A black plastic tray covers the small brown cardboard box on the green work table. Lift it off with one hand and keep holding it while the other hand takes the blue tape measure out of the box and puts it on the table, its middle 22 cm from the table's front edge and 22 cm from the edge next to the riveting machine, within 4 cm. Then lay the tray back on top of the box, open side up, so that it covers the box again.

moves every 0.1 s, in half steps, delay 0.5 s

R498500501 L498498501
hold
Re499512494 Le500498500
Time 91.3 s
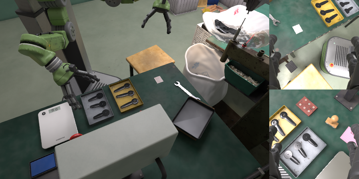C553 R446642356557579479465500406126t518426647i518574647m482574647r482426647e408625439 L528637462476572435403483516126t518574647i518426647m482426647r482574647e468611504

hold
R511490495500502500500t500505500i500495500m500495500r500505500 L501496484497510486500t500494500i500506500m500506500r500494500
R533474486501506502500t500511500i500489500m500489500r500511500 L504490458492528462500t500489500i500511500m500511500r500489500
R554462478504512504500t500512500i500489500m500489500r500511500e486498476 L507486438489542441500t500488500i500512500m500512500r500488500e497536486
R497500499500500500500t500510499i500489499m500489499r500511499e500500500 L497498499500500500500t500491500i500511500m500511500r500489500e500500500
Rt500507500i500489500m500489500r500511500 Lt500493500i500511500m500511500r500489500
Rt500505500i500489500m500489500r500511500 Lt500495500i500511500m500511500r500489500
R499498503t500505500i500488500m500488500r500512500 L499500503t500495500i500511500m500511500r500489500
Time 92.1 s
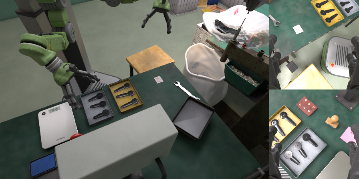C553 R447642356557579478464500407126t518427647i518573647m482573647r482427647e408627438 L528637461477572435403487519126t518573647i518427647m482427647r482573647e468611504

Rt500506500i500491500m500491500r500509500 Lt500494500i500511500m500511500r500489500
Rt500507500i500496500m500496500r500504500 Lt500493500i500511500m500511500r500489500
Rt500508500i500497500m500497500r500503500 Lt500492500i500511500m500511500r500489500
Rt500502501i500491500m500491500r500509500 Lt500491500i500512500m500512500r500488500
Rt500497500i500499500m500499500r500501500 Lt500491500i500511500m500511500r500489500
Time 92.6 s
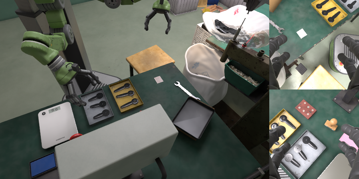C553 R450640355556580478463500407096t518443647i518554647m482554647r482446647e406627435 L528636458479573435404496526096t518557647i518446647m482446647r482554647e468612503

Rt500502500 Lt500491500i500505500m500505500r500495500
Rt500505499i500503500m500503500r500497500 Lt500490500i500504500m500504500r500496500
Lt500499499
Rt500502500 Lt500492498i500516496m500516496r500484496
R499500498 L498498496500502496500t500497500i500501500m500501500r500499500
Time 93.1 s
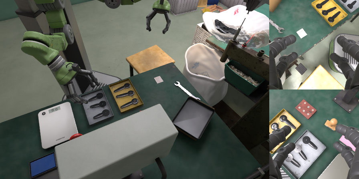C553 R450640355556580478463500407077t518452647i518545647m482545647r482455647e406627435 L528636458479573435404496526069t518547647i518462647m482462647r482538647e468612503

R500500478 L502494477496516478500t500495500r500502500
R501502453503502501500e505506478 L505488451493534454500t500498501e501530488
R501504439504506503500e503492474 L507484434492544439500e511552481
R500504437504506504500 L509482428491550433500
R505500442504508504500 L507482429494552434500
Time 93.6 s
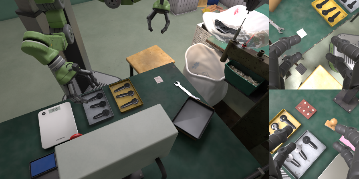C553 R450640355556580478463500407074t518455646i518545647m482545647r482455647e406627435 L528636458479573435404496526050t518537646i518471646m482471646r482529646e468612503

R510498448503510505500 L507482429499552434500
R518492455503512505500 L507484429500550433500
R526484463503512505500 L507484429503550434500
R536476473502514504500 L508482431508552436500
R540470482502514504500 L508482431510552435500
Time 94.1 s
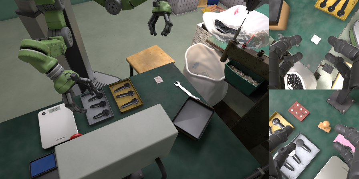C553 R450641343554581478460502408074t518455647i518545647m482545647r482455647e408625425 L530634445491576436423535553046t518531647i518470647m482470647r482531646e469621500

R546464493502512504500 L509484428513552436500
R550460502502512504500 L509484428515552435500
R552456510502512504500 L508484431517552436500
R554452518502510504500 L508484431518552437500
R554454523499508503500 L508484431521550438500
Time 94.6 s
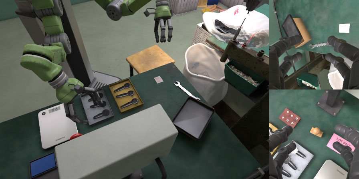C553 R456639331547585476450503413074t518455647i518545647m482545647r482455647e409624411 L533630425507578438488562577046t518531647i518469647m482469647r482531646e472625491

R554454523498508501500 L508484431523550437500
R550454524 L508484431524550437500
R548458525 L508484431527550438500
R544462525499500498500 L508484431531550440500
R537468522 L510486430535548440500
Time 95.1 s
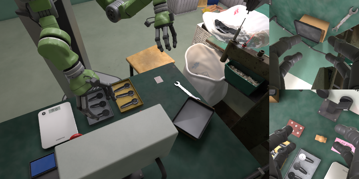C553 R470628332541587473441502419074t518455647i518545647m482545647r482455647e414618404 L536626406524578442559536572046t518531647i518469647m482469647r482531646e473622481

R526476516497500499500 L511486432538546441500
R516484510 L508486431541544442500
R507490505499500498500 L509484433542544446500
L508486436543542447500
R499498503 L508486445540536454500
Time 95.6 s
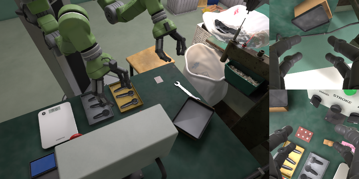C553 R484617338539587470438501422074t518455647i518545647m482545647r482455647e420611401 L539621386541573445590476536046t518531647i518469647m482469647r482531646e473618470

L507490456533528463500
L505494475519516480500
L501498493507506492500
hold
hold
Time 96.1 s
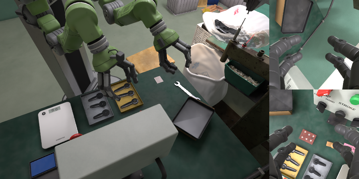C553 R488614339539587469437500422074t518455647i518545647m482545647r482455647e422610400 L542617367555567451568430481046t518531647i518469647m482469647r482531646e472610457

hold
hold
L500498504
R497496504
L498498505
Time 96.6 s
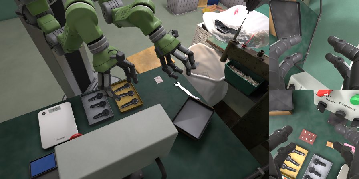C553 R488614339539587469438500422074t518455647i518545647m482545647r482455647e422610400 L543616360561565454551424460046t518531647i518469647m482469647r482531646e472606452

hold
hold
L499498503
R499502503 L499500503
R499508503e502510499 L499506503e502508499
R499518503e502520499 L499518503e502520499
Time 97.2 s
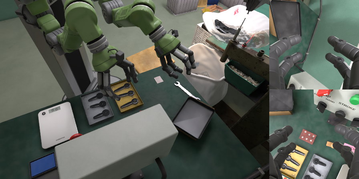C553 R488613340539587469438500422074t518455647i518545647m482545647r482455647e422609400 L543616361561565454551424461046t518531647i518469647m482469647r482531646e472606452

R499528503e502530499 L499528503e502532499
R499536503e502538499 L499536503e500538500
R499546503e500546500 L499546503e498544501
R499550503e498550501 L499552503e498548501
R498548501e500548500 L499550503e500548500
R498546501e500546500 L499546503e500546500
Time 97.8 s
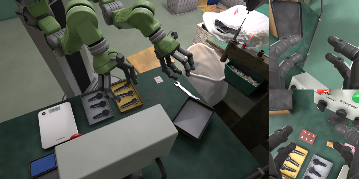C553 R488617340539587469438500422074t518455647i518545647m482545647r482455647e422612400 L543619361561565454551424460046t518531647i518469647m482469647r482531646e472609452

R499542503e500544500 L498542501e500544500
R497540504e502544499 L498540501e500542500
R497540504e502544499 L499540503e500542500
R499542503e502544499 L499542503e500544500
R499542503e502544499 L499542503e500544500
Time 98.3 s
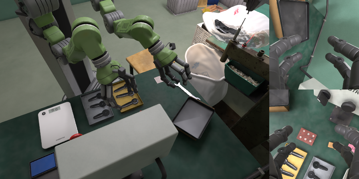C553 R488630339539587469438500422074t518455647i518545647m482545647r482455647e421624400 L544632361561565454551424461046t518531647i518469647m482469647r482531646e472621452

R499542503e502542499 L499540503e500542500
R498540501e502540499 L499540503e500542500
R498540501e502540499 L499540503e500542500
R499538503e502540499 L498538501e501540497
R499538503e502540499 L498538501e500540500
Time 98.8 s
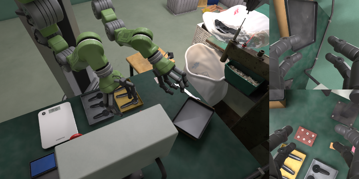C553 R488642340539587469438500422074t518455647i518545647m482545647r482455647e421636400 L543644361561565454551424461046t518531647i518469647m482469647r482531646e472633452

R499538503e502540499 L499538503e500540500
R499538503e502540499 L499538503e500540500
R499538503e502540499 L499538503e500540500
R498536501e503538496 L499534503e501538497
R498526501e504534496 L499526503e503534496
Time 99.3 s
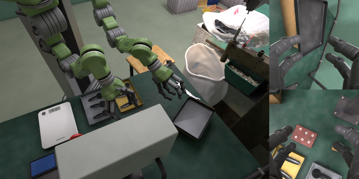C553 R488653340539587469438500422074t518455647i518545647m482545647r482455647e421647401 L543656360561565454551424461046t518531647i518469647m482469647r482531646e472644452

R499514503e504522496 L498514501e503524496
L498504501
R499500503
hold
hold
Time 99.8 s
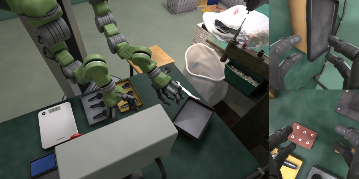C553 R488664340539587469438500422074t518455647i518545647m482545647r482455647e421658400 L543666361561565454551424461046t518531647i518469647m482469647r482531646e472655452

hold
L511522495t500496500i500504500m500504500r500497500
L522542487t500491500i500509500m500509500r500491500
L527548482t500496500i500502500m500502500r500498500
L525542483t500490498i500515496m500515496r500486497
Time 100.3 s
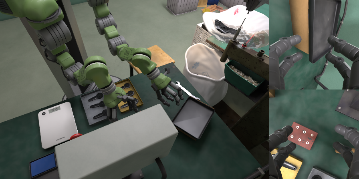C553 R488665340539587469438500422074t518455647i518545647m482545647r482455647e422661400 L543667361561565454551424461046t518531647i518469647m482469647r482531646e472658452

L519532488497502499500t500498500i500503500m500503500r500498500
L514522493t500495500i500505500m500505500r500496500
L507510496t500498500i500502500m500502500r500498500
Lt500484494i500522491m500522491r500478492
Lt500499500i500501500m500501500r500500501
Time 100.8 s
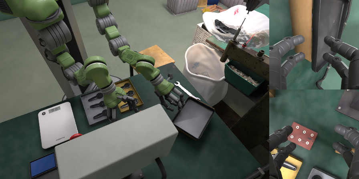C553 R488665340539587469438500422074t518455647i518545647m482545647r482455647e422661400 L548676357561565454551424460034t518525647i518475647m482475647r482526646e474658451

Lt500497499i500505499m500505499r500496499
Lt500507503i500490504m500490504r500508503
Lt500501502i500497503m500497503r500501502
Lt500499502i500500502m500500502r500499502
Lt500496501
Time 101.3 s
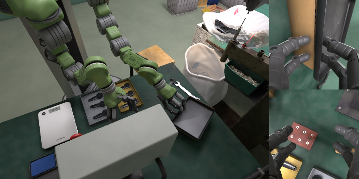C553 R488665340539587469438500422074t518455647i518545647m482545647r482455647e422661400 L551680355560564453551423461008t518513644i518489643m482490643r482512643e475658450

Lt500494500i500506500m500506500r500495500
Lt500499500i500505500m500505500r500495500
Li500501500m500501500r500497500
L501500502t500493497i500508496m500508496r500493497
Lt500492497i500509496m500509496r500491496
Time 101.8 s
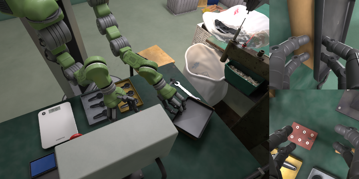C553 R488665340539587469438500422074t518455647i518545647m482545647r482455647e422661400 L551680355560564453551423461016t518516647i518485647m482485647r482516647e475658450

L501498502i500509496
L500482500
L502462504
L502440517500498500500t500495498i500509497m500509497r500493497
R504496503 L502434535500496500500t500494497i500509496m500509496r500493497
R527496509500496500500 L502454564500494500500t500493497i500510496m500509496r500492497
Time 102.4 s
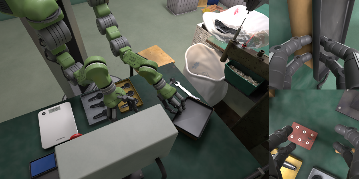C553 R488665340539587469438500422074t518455647i518545647m482545647r482455647e422661400 L551679355560564453551423461007t518511646i518488646m482489646r482512646e475658450

R557496516499492498500 L505480591500492500500t500493497i500511495m500510495r500491496
R582496522499488498500 L507496604500490500500t500492497i500512495m500511495r500489496
R595494525498486496500 L507498604500488500500t500492496i500513494m500513494r500488495
R602494525498486496500 L507500604502488499500t500491496i500514493m500514493r500487494
R604494525497486495500 L507500604502490499500t500490496i500516493m500515493r500486494
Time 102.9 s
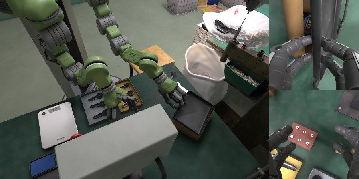C553 R488665340539587469438500422074t518455647i518545647m482545647r482455647e422661400 L551669359561564453551423461003t518510645i518491645m482491646r482510645e476656450

R604494525497484495500e562492485 L507500604500490500500
R604494525499484494500e562490485 L506500602500490500500
R605492522498482492500e563486487 L505500591500490500500
R605490517496482493500e563484487 L505498578500490500500e493508521
R600492513496480493500e562482485 L503498565502492499500e487506533
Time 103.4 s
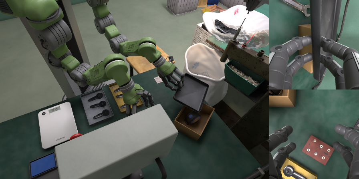C553 R510664345543586473446501416074t518455647i518545647m482545647r482455647e433658396 L553667385565564459554423466002t518509645i518491645m482492645r482509645e473665465

R595492507496478491500 L503498552
R584492503496478491500 L500498531
R572492500496480491500 L499500512500498500500
R557492498496484491500 Lt500490495i500516492m500516492
R541494497496488493500
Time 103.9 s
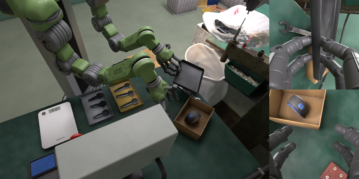C553 R539663350550584479460501409074t518455647i518545647m482545647r482455647e450654392 L555667409568564464557423471002t518508645i518491645m482492645r482509645e469672477

R521496498
hold
R499498503499498498500
hold
hold
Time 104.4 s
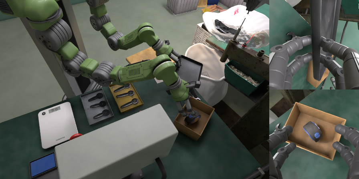C553 R561661351558580486477500403074t518455647i518545647m482545647r482455647e463648388 L555668416569564466558423472002t518508645i518491645m482492645r482509645e468673481

hold
hold
R504506498498488510500t500505500i500495500m500495500r500505500
R507514496495478518500t500511500i500489500m500489500r500511500
R510518497495472522500t500512500i500488500m500488500r500512500
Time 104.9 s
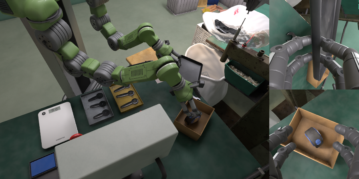C553 R564661351560579488480499402074t518455647i518545647m482545647r482455647e464647387 L555668416569564466558423472001t518508645i518491645m482492645r482509645e468672481

R508518498495470522500t500512500i500488500m500488500r500512500
R508514498496470520500t500502499i500497499m500497499r500503499
R507516496498470519500t500507498i500490498m500490498r500510498
R508516498498470519500t500504500i500496500m500496500r500504500
R508518498498470519500t500504500i500495500m500495500r500505500
R509524500500470518500t500508499i500488498m500488498r500512498
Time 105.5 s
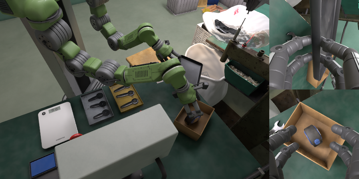C553 R565664350552585494494496400057t518464647i518536647m482536647r482464647e468642384 L555668416569564466558423472001t518508645i518491645m482492645r482509645e468672481

R508530498502470517500t500501500i500498500m500498500r500502500
R504542498502478513500t500499501i500502501m500502501r500498501
R500548500501488506500
R498546501499494503500
R498532501
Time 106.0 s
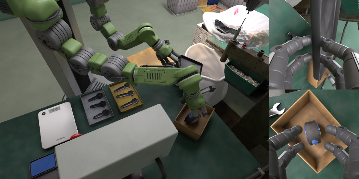C553 R567670349536593505524496403039t518473646i518527646m482527646r482473646e477629379 L555668416569564466558423472001t518508645i518491645m482492645r482509645e468672481

R499516503499500498500
hold
hold
hold
hold
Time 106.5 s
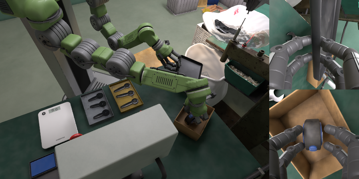C553 R568681349524596511540501409037t518473647i518526647m482526647r482473647e484620376 L555668416569564466558423472001t518508645i518491645m482492645r482509645e468673481

hold
R495496503 Lr500488495
Rt500501499
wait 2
Rt500505500i500494500m500494500r500506500
Rt500504501
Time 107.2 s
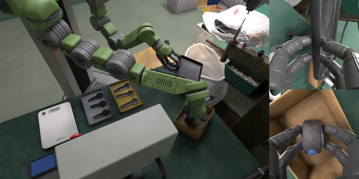C553 R569684349525596511541500409038t518473647i518526647m482526647r482473647e483622376 L555668416569564466558423472001t518508645i518491645m482492645r482509645e468672481

Rt500499501
Rt500497500i500494500m500494500r500500499
Rt500500499i500499499m500499499r500502499
Rt500511497i500488496m500488496r500514496
Rt500519494i500478491m500478491r500525491
Rt500523492i500471486m500470486r500533486
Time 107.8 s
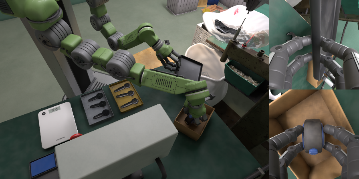C553 R568684349525596511541500409031t518476647i518523647m482523647r482476647e483622376 L555668416569564466558423472001t518508645i518491645m482492645r482509645e468672481

R496486502i500471486m500470486r500531486
R496466502
R497442504
R496426504e502466499
R495422503e505462497
